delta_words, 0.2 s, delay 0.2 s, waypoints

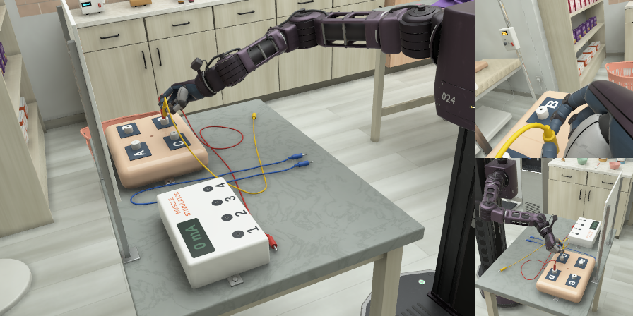R -224 447 1060, -68 60 -42, -53 -1 85, 3, tips 14 26 90, 18 46 92, 5 38 53, -9 36 47, -18 35 43. Base. Camera 582, -4 49 87, 100 9 0

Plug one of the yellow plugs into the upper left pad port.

R right 1 up 1 close 3t501505497i500492495m500500500r500500500l501499501 B500500500
